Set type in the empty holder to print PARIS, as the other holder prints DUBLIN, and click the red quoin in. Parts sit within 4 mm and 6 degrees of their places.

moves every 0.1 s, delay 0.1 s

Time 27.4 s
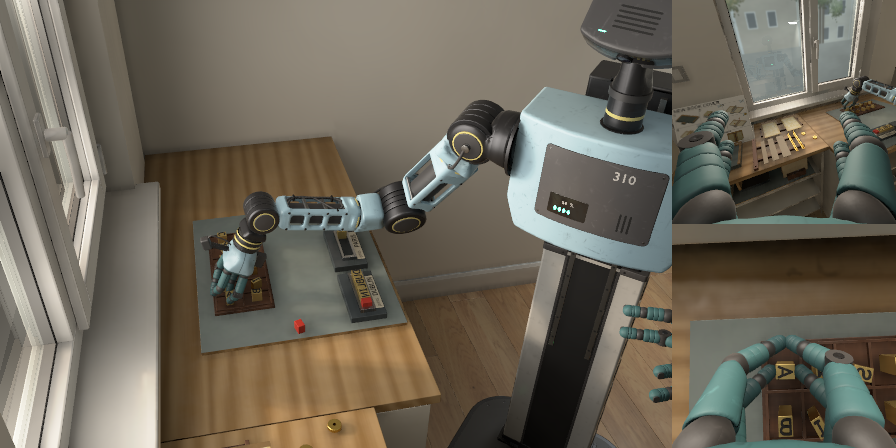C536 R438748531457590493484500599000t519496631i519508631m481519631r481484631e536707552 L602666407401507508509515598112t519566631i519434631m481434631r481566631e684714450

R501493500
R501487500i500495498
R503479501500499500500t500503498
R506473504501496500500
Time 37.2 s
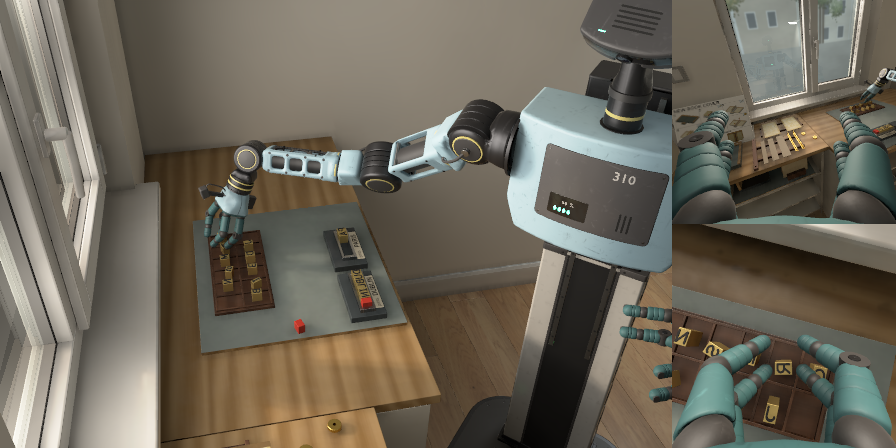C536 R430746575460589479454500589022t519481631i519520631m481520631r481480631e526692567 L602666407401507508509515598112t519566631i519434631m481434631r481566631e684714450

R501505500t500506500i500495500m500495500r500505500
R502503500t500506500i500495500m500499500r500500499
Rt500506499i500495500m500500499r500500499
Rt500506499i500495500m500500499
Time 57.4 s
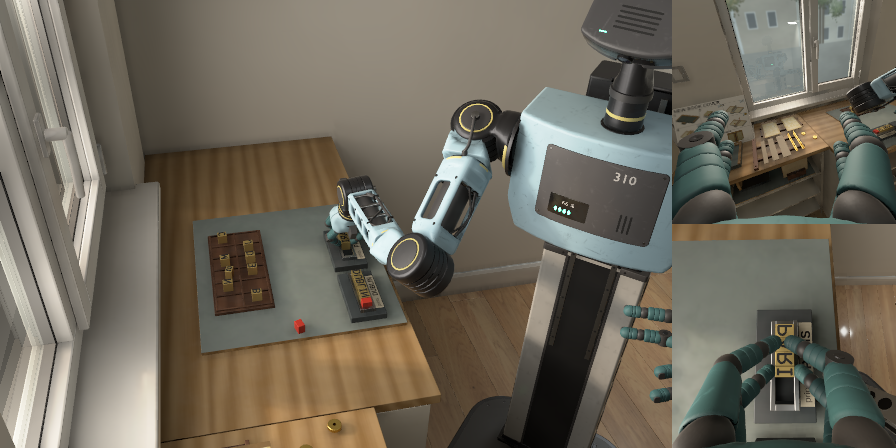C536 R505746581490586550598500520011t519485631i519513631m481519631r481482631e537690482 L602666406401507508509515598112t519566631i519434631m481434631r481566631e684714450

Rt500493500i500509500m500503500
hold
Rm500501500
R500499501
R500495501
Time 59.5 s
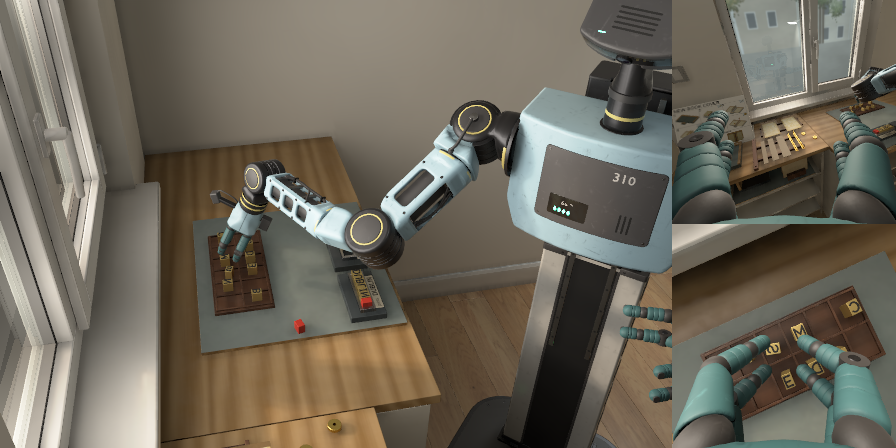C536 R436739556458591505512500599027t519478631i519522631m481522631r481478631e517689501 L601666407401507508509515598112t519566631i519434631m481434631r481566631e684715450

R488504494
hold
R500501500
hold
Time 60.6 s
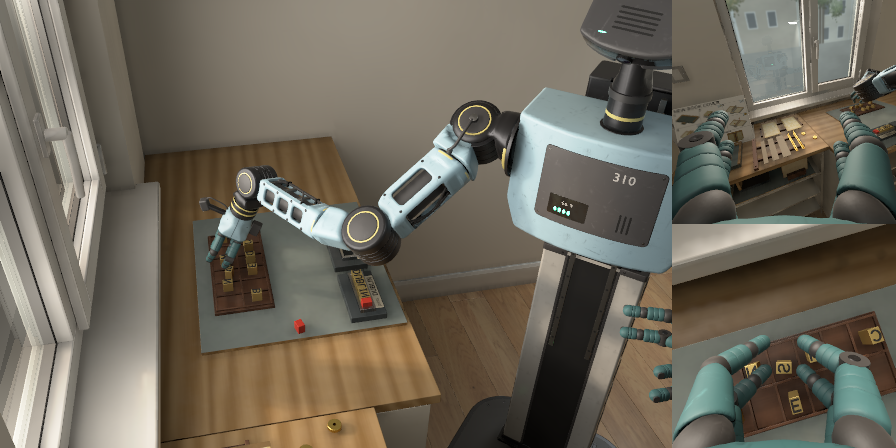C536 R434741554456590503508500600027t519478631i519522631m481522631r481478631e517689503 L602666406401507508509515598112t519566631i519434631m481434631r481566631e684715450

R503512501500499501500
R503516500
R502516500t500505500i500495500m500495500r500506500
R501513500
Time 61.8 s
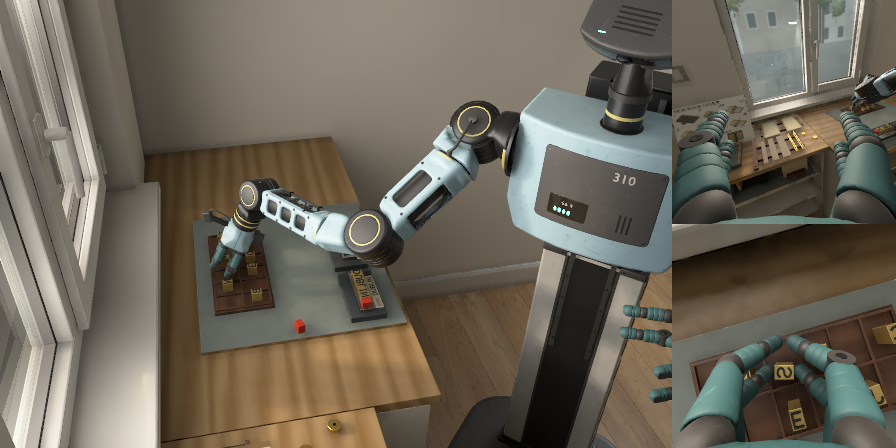C536 R435748555455589503507500600000t519494631i519509631m481519631r481481631e518692504 L602666406401507508509515598112t519566631i519434631m481434631r481566631e684715450

Ri500495500
Rt500504498i500494498m500493498r500507498
Rt500504498i500494497m500492498
Rt500502499i500498499m500499500r500499500
Rt500505498i500493497m500495498r500504499
hold
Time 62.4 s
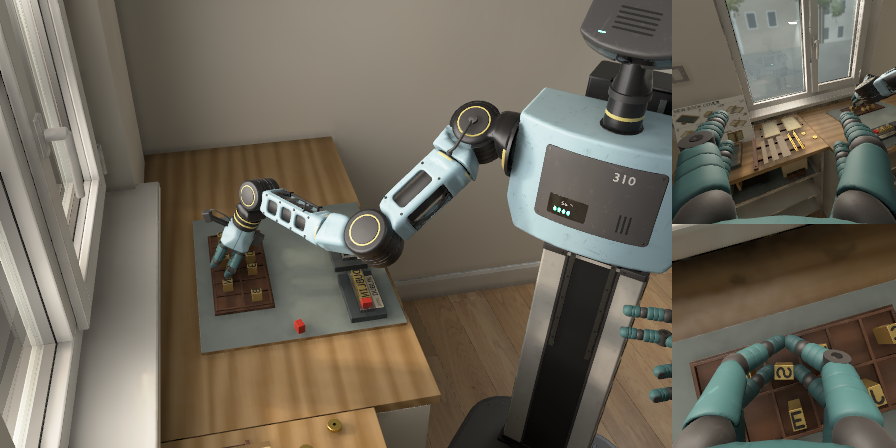C536 R435748555455589503507500600000t519495631i519508632m481518631r481482631e518692504 L602666406401507508509515598112t519566631i519434631m481434631r481566631e684715450

R501498500
R501494500t500504499i500494498m500496499
R502487500
R503479501500501500500t500503498i500494497
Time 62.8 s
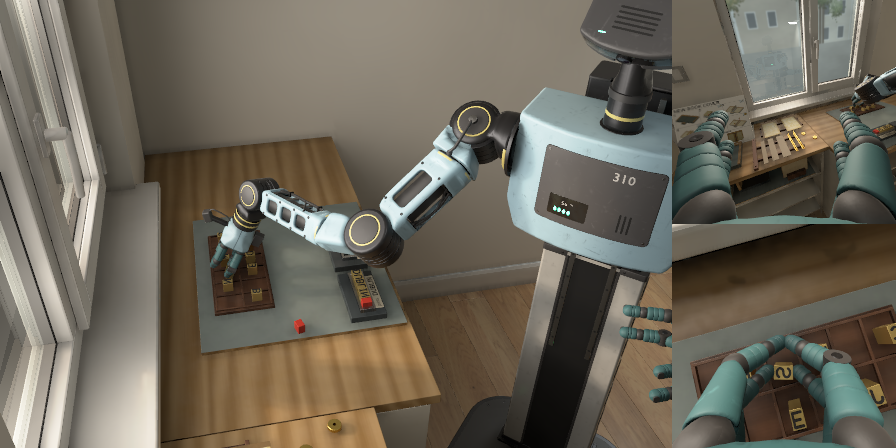C536 R435747554455589503507500600000t519495632i519508632m481517631r481482631e518692504 L601666407401507508509515598112t519566631i519434631m481434631r481566631e684715450

R508473503500503499500i500494497
R521472507499511498500
R538475512498520498500
R560483519497532497500
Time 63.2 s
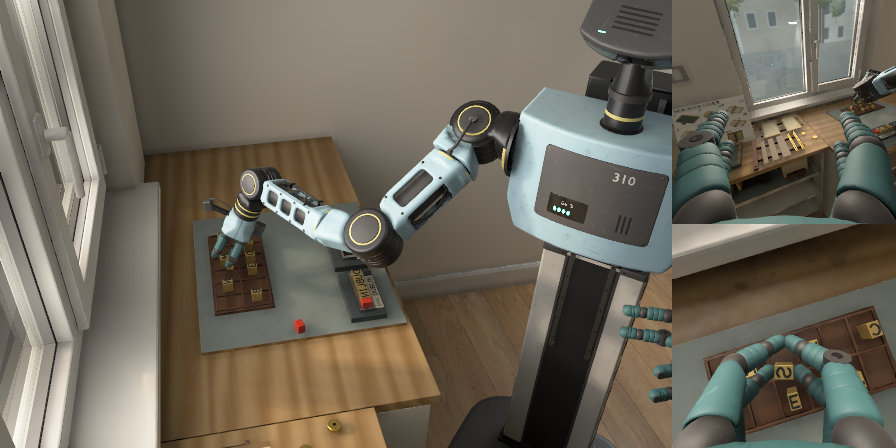C536 R440738557457590507518501598000t519495631i519507631m481517631r481482631e519689499 L601666407401507508509515598112t519566631i519434631m481434631r481566631e684715450

R577491524496541497500i500495498
R588497527497547498500
R593499528498549500500t500503499
R596500528500550502500
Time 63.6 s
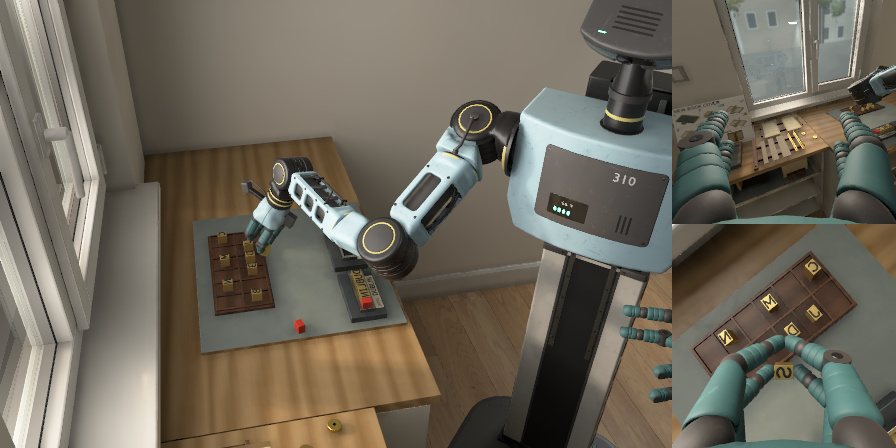C536 R464736564464591521557504582000t519495631i519507631m481517631r481482631e527688488 L602666406401507508509515598112t519566631i519434631m481434631r481566631e684715450

R595500527501549504500i500496498
R589502524502545506500
R577504521503539506500t500502499
R556507515503529505500
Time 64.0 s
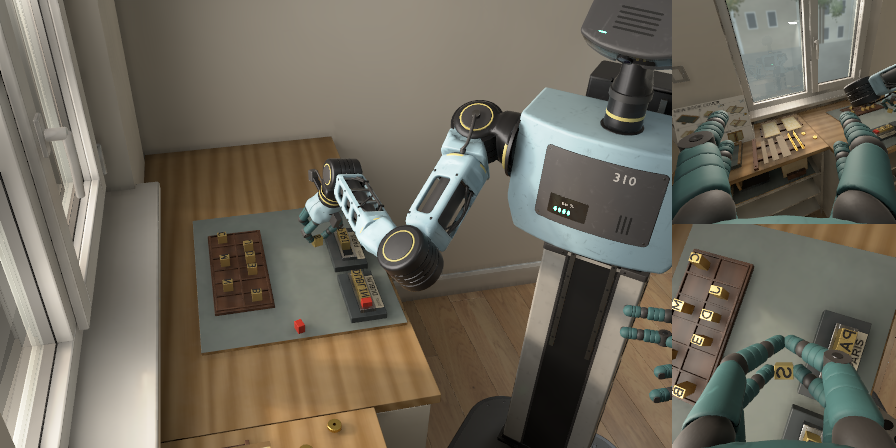C536 R498736574475588540593510535000t519495631i519508631m481517631r481482631e535685480 L602666406401507508509515598112t519566631i519434631m481434631r481566631e684715450

R536510510502518503500
R518512505501509501500
R508512503
R503510501
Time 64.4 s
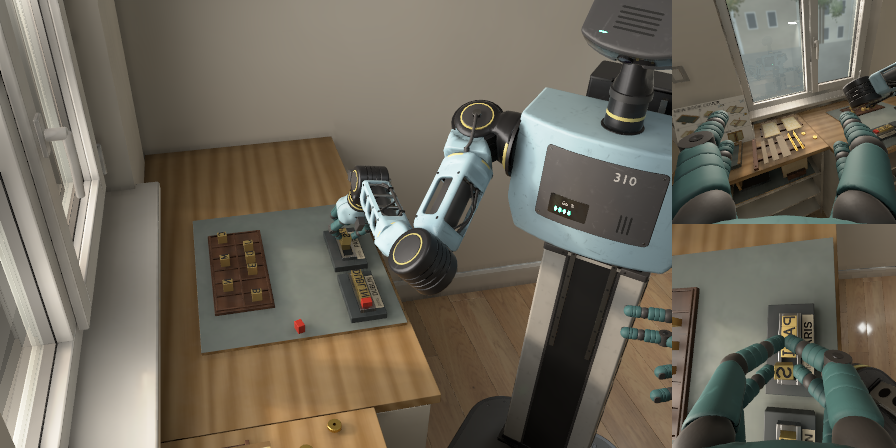C536 R507739576479587545597513520000t519494631i519507631m481517631r481482631e537685478 L602666406401507508509515598112t519566631i519434631m481434631r481566631e684715450

R501508500
hold
R500502501
R500501501
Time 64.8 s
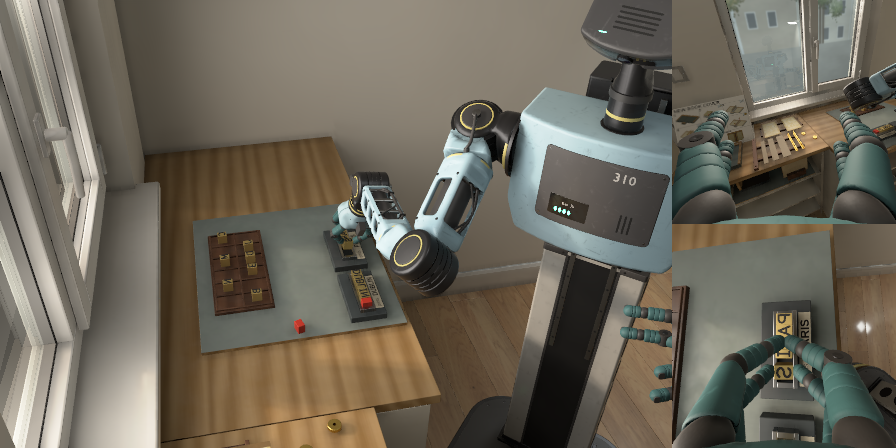C536 R507742576480587545597512520000t519494631i519507631m481517631r481482631e538686478 L602666406401507508509515598112t519566631i519434631m481434631r481566631e684715450

hold
hold
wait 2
R501503502499500501500
R501505503i500497498
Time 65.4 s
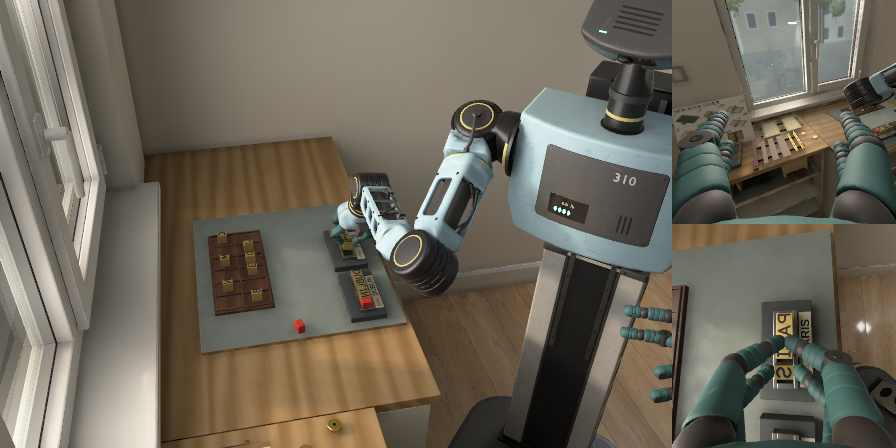C536 R507742576480587545597512520000t519494631i519507631m481517631r481482631e538686479 L602666406401507508509515598112t519566631i519434631m481434631r481566631e684715450

R501505503
R502503502499500500500
R502502501
R501502500t500502499
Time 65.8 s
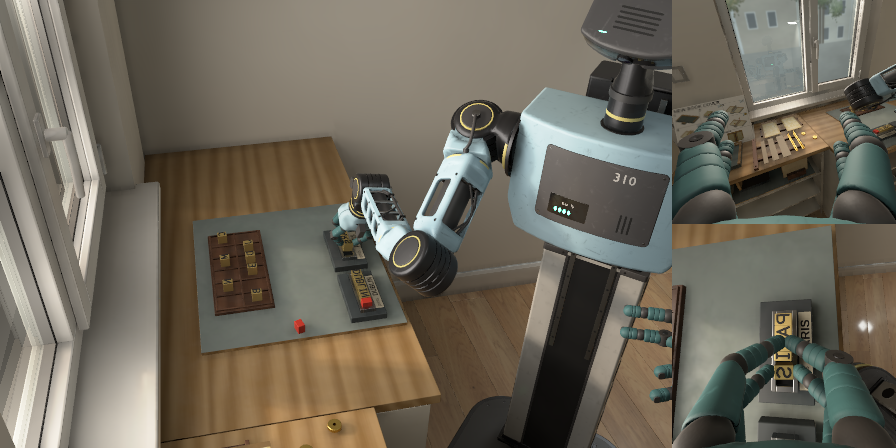C536 R507744577479587544597513520000t519495631i519508630m481517631r481482631e537687479 L602666406401507508509515598112t519566631i519434631m481434631r481566631e684715450

R500503500502500497500
R498503500504500494500
R497503500505501493500
R497502501506501493500
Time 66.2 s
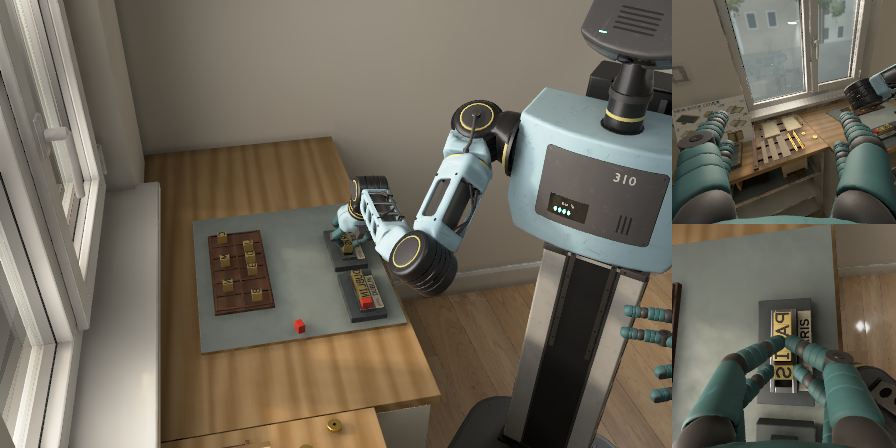C536 R507745577483587547598509520000t519495631i519508630m481517631r481482631e537686479 L602666406401507508509515598112t519566631i519434631m481434631r481566631e684715450

R498502502504501495500
R498502502503500496500
R499502502
hold
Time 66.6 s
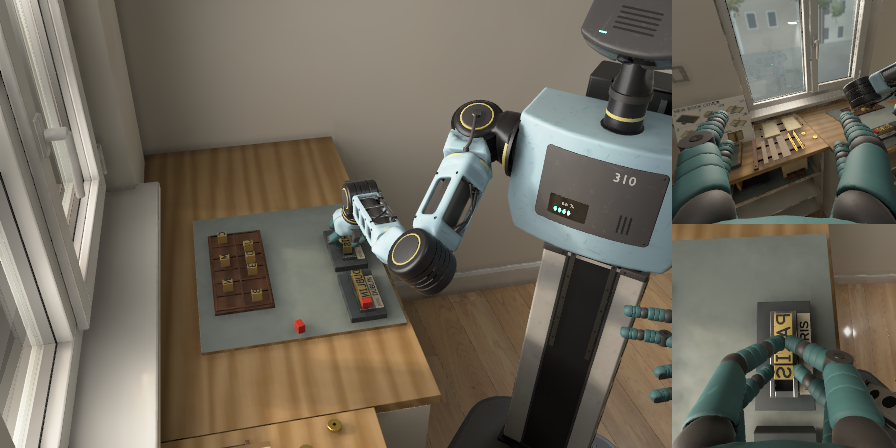C536 R506746577489585551598502519000t519495631i519508630m481517631r481482631e537685479 L602666406401507508509515598112t519566631i519434631m481434631r481566631e684715450

hold
Rt500501499
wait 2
Rt500500499i500498499m500496499r500503499
Rt500492500i500506500m500500499r500500499
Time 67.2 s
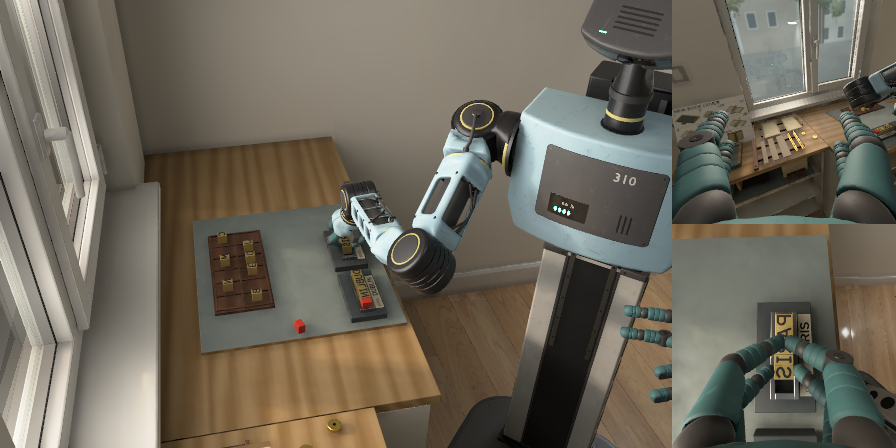C536 R506746577489585551598501519000t519494630i519508630m481517631r481482631e537685479 L602666406401507508509515598112t519566631i519434631m481434631r481566631e684715450

Rt500484501i500514501m500503500r500497500
Rt500483501i500516501m500504500r500497500
Rt500489500m500504500r500497500
Rt500496500i500505500
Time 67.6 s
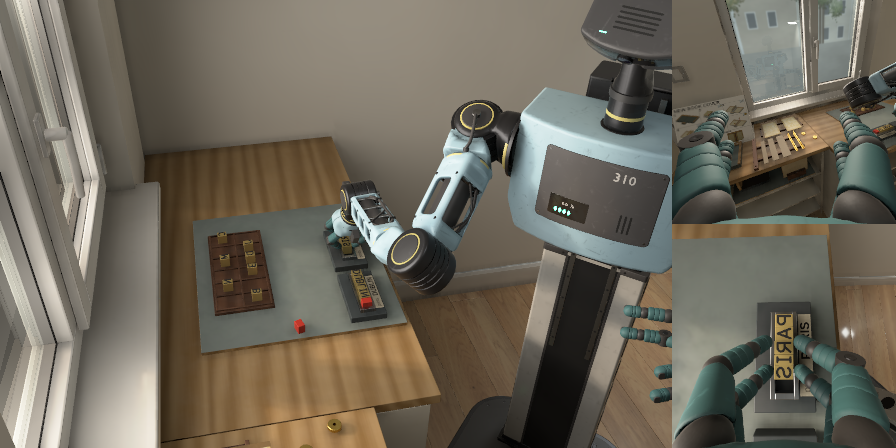C536 R506746577489585551598501519028t519477631i519522631m481521631r481479631e537685479 L602666406401507508509515598112t519566631i519434631m481434631r481566631e684715450

Rm500501500
Rt500501500
R501498501
R501494501i500499500
R500487500499499500500t500501500
R499481499t500501500
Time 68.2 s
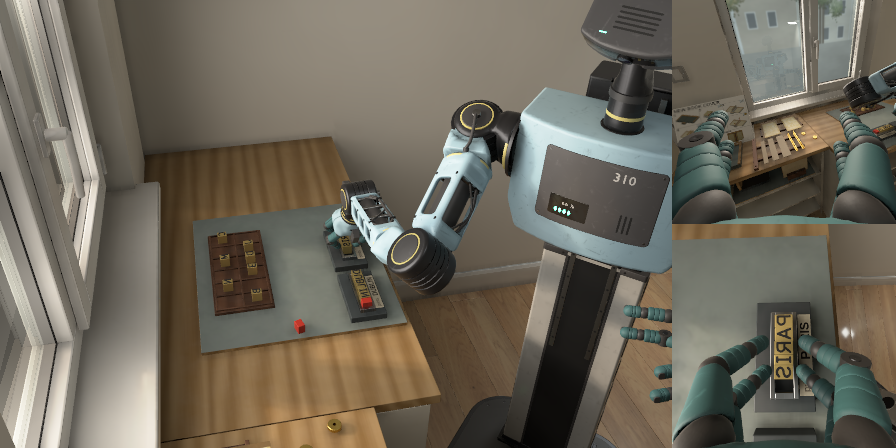C536 R506745577489585551598501519029t519477631i519523631m481522631r481478631e536685478 L602666406401507508509515598112t519566631i519434631m481434631r481566631e684715450

R496478493498494497500
R491479483496486495500e505493493
R484483470493475492500
R479490459491465490500
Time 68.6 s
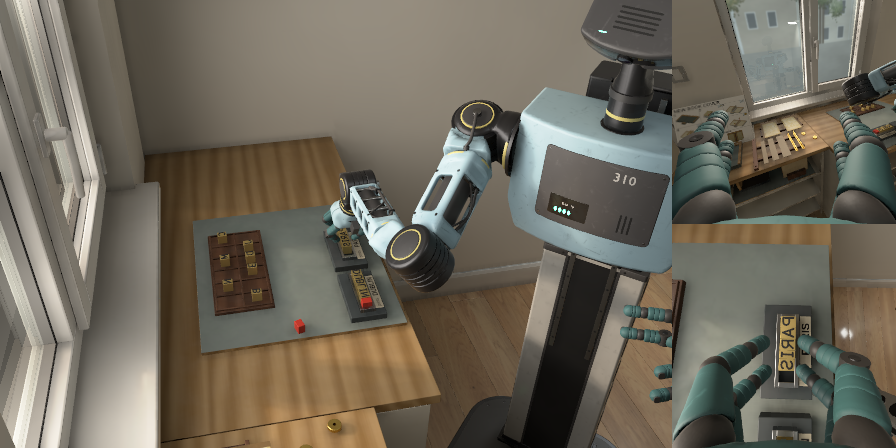C536 R504738574487587547596498529028t519478631i519522631m481522631r481478631e537682476 L602666406401507508509515598112t519566631i519434631m481434631r481566631e684715450

R474496450491457489500
R472500445490453490500
R472501442491451492500
R473501440491450495500
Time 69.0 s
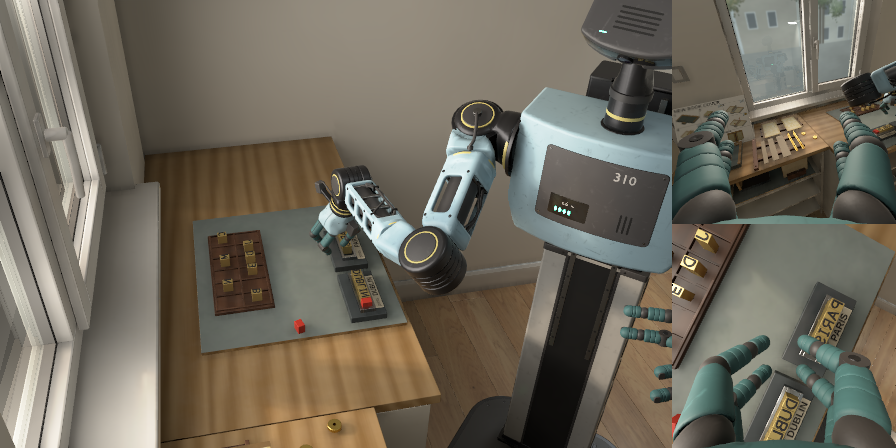C536 R495736556480593529570493571028t519478631i519522631m481522631r481478631e543681473 L602666406401507508509515598112t519566631i519434631m481434631r481566631e684715450

R474501440493450498500
R475500439493449501500
R476501439494449503500
R477502438495450505500e511496495
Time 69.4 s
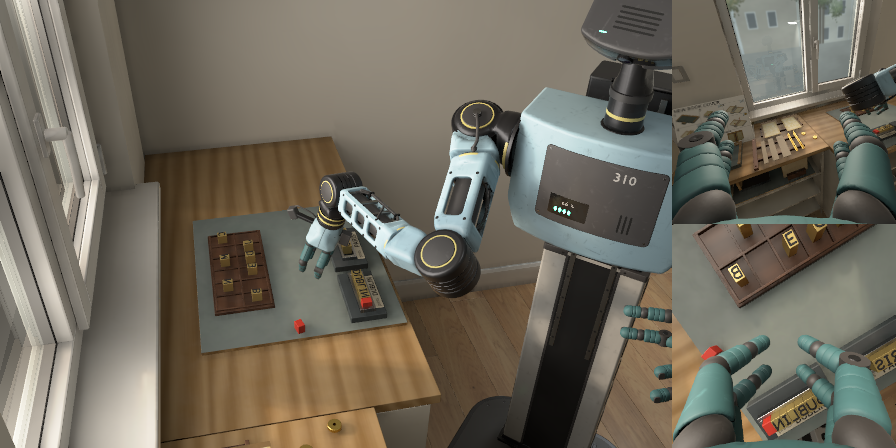C536 R485737533471596504511499599028t519478631i519522631m481522631r481478631e549681471 L602666406401507508509515598112t519566631i519434631m481434631r481566631e684715450

R479505442496453508500e504484491
R482508447496457509500e498477490
R486510459497466509500e497482493
R491511473498477506500e497491497
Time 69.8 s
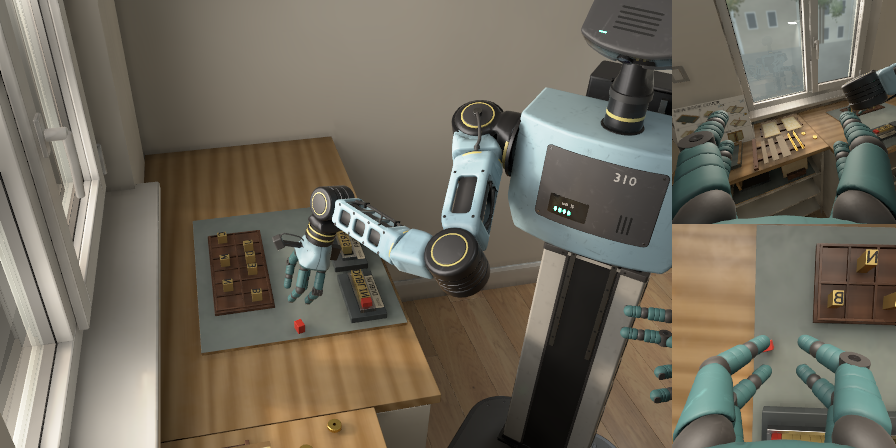C536 R478739513466593484461501592028t519478631i519522631m481522631r481478631e550676468 L602666406401507508509515598112t519566631i519434631m481434631r481566631e684714450

R496511486499488504500e498496499
R499508494e496494499
R500506498e495493499
R500503500e494492499
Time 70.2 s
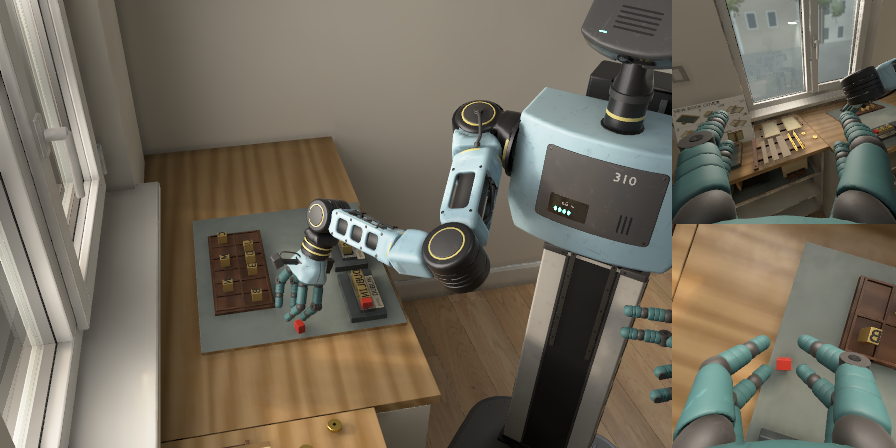C536 R477742509464591480451500587028t519478631i519522631m481522631r481478631e548674468 L602666406401507508509515598112t519566631i519434631m481434631r481566631e684714450

Re494492499
Re494491499
Re494491499
R500500501e494490499
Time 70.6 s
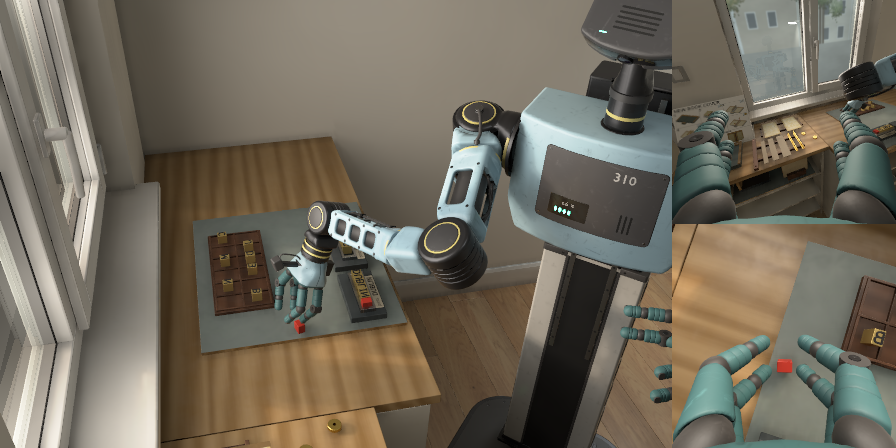C536 R477743509464591480451500587028t519478631i519522631m481522631r481478631e547671467 L602666406401507508509515598112t519566631i519434631m481434631r481566631e684715450

Re495492499
hold
hold
hold
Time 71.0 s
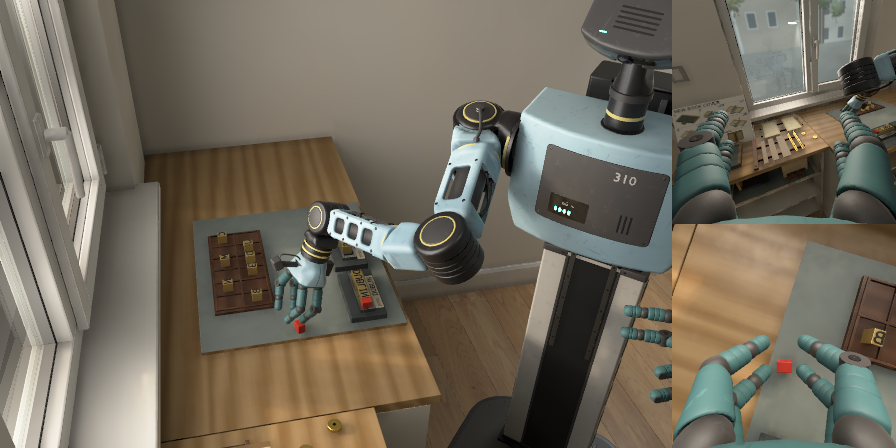C536 R477743509464591480451500587028t519478631i519522631m481522631r481478631e545669467 L602666406401507508509515598112t519566631i519434631m481434631r481566631e684715450

R502507502500502500500e497496500
R502514502500504500500e493493501
R502518502e494496501
R501517502t500505500i500495500m500496500r500504500
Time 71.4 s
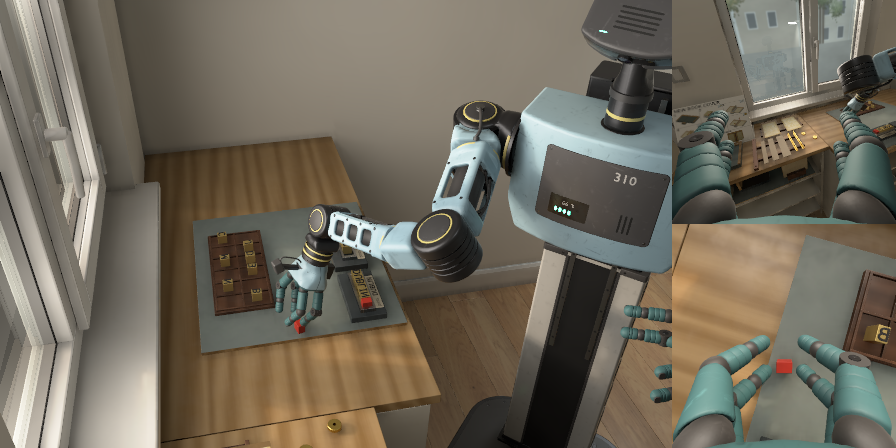C536 R477746510464591481454500589028t519478631i519522631m481522631r481478631e544667467 L602666406401507508509515598112t519566631i519434631m481434631r481566631e684714450

R501513501
R501509501t500505500i500495500m500496500r500504500
R501506500t500505500i500495500m500496500r500504500
Rt500505500i500495500m500496500r500504500
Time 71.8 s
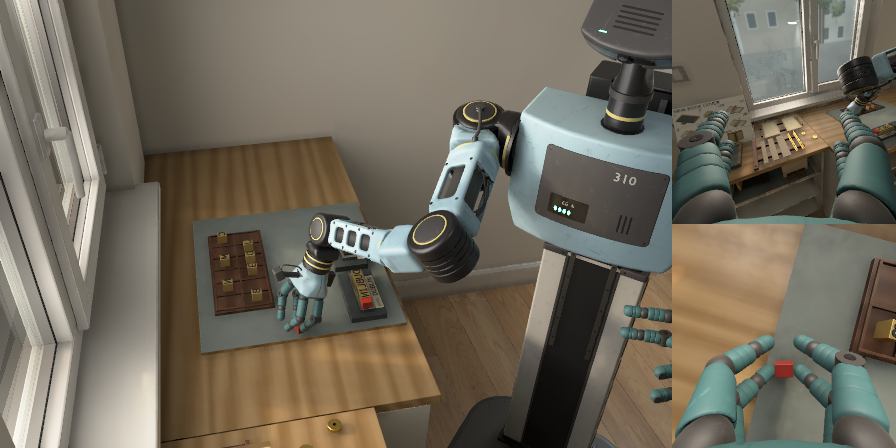C536 R477750510464591481454500589016t519484631i519517631m481518631r481482631e543669468 L602666406401507508509515598112t519566631i519434631m481434631r481566631e684714450

Rt500505500i500495500m500501500r500499500
Rt500505500i500495500m500501500
Rt500505500i500495500
R500500501t500505500i500495500
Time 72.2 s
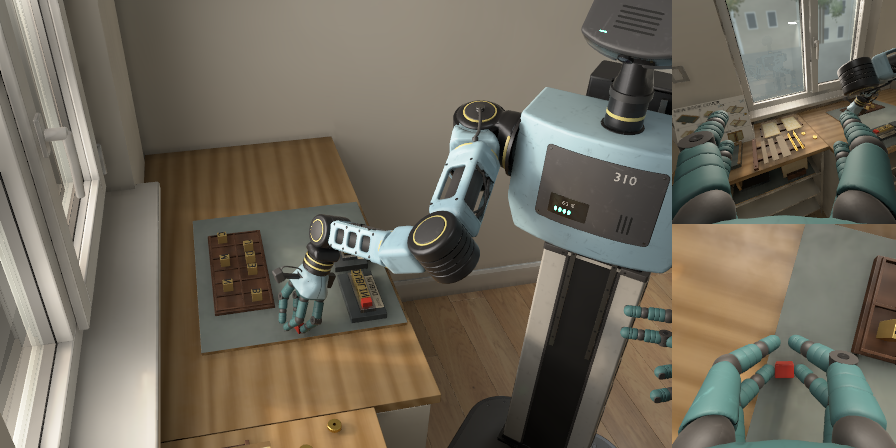C536 R477751510464591481454500589004t519490631i519511631m481519631r481481631e543669468 L602666406401507508509515598112t519566631i519434631m481434631r481566631e684714450

Rt500505500i500495500
Rt500504500i500495500
Rt500502499i500496498m500494499r500505499
Rt500507497i500490495m500487496r500512497
Rt500502500i500497500m500497500r500501501
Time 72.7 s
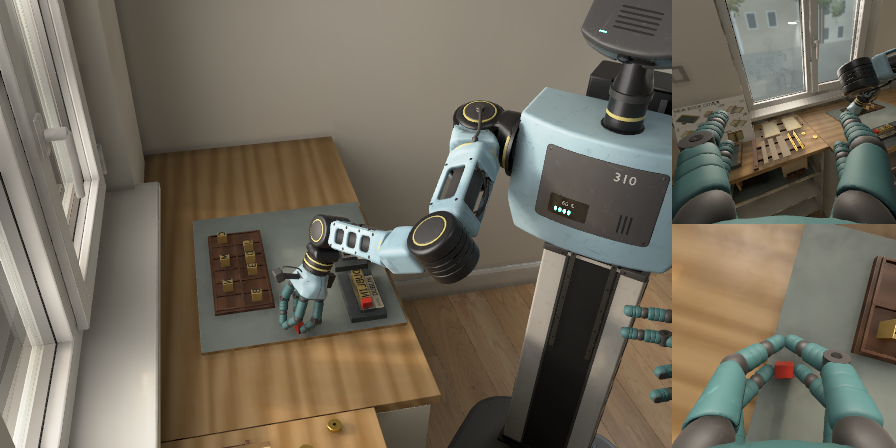C536 R477751510464591481454500589000t519494631i519507631m481517631r481482631e543669468 L602666406401507508509515598112t519566631i519434631m481434631r481566631e684714450

Rt500504499i500495498m500496499r500503499
Rm500496498r500504498
R500499501t500504498i500494497
R500493501
R500486501r500504499e496485497
